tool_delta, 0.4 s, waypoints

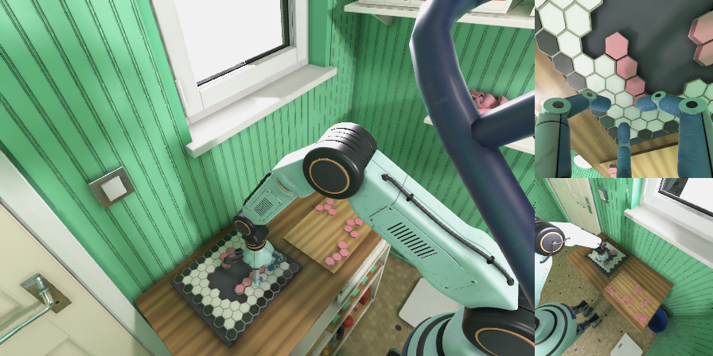R -93 829 498, 1 100 -4, 18 4 98, 39, tips 0 -28 132, 24 14 132, -24 14 132. Base. Camera 872, -6 65 75, 100 9 0

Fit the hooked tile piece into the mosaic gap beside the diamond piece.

R367566489498500488499t500500501i499500501m501499500 B500500500
